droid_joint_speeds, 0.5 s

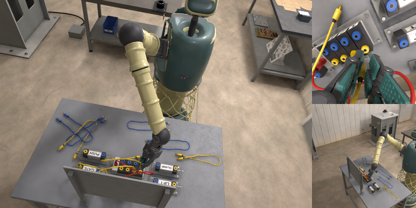R joints 137 15 23 99 -62 -49 101, 821 -203 158, 22 -25 -94, 76 65 1, 13. Torso joints 640. Base. Camera 1301 -244 1299, -61 5 -79, -6 99 11

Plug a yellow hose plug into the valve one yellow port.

[-0.06, -0.05, -0.05, 0.00, -0.05, 0.07, 0.06, 0.94, 0.000, 0.000, 0.000, 0.000]
